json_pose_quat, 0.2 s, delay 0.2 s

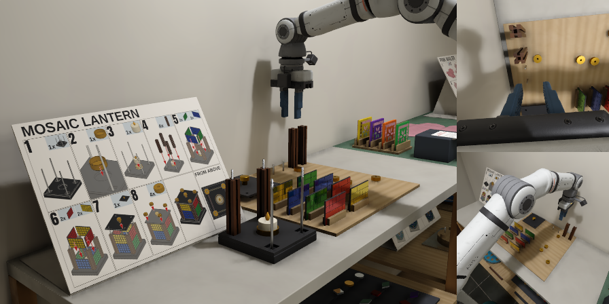R 760 -146 178, 0 0 -100, -99 14 0, 32. Camera 119 1107 423, 55 -80 -24, -83 -56 -2
{"arm": {"position": [0.760, -0.146, 0.178], "rotation": [0.002, -0.654, 0.756, 0.000], "gripper": 0.032}}

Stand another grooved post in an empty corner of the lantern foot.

{"arm": {"position": [0.775, -0.190, 0.157], "rotation": [0.002, -0.654, 0.756, -0.003]}}
